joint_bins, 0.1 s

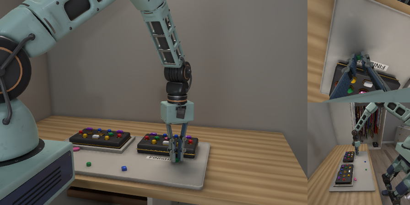R joints 32 51 9 92 -12 38 -50, 513 -240 35, 0 -1 -100, -53 85 0, 15. Torso joints 415. Base. Camera -350 -375 417, 95 23 -23, 24 -97 0

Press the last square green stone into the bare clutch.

125 124 129 129 128 131 130 0 128 128 128 128
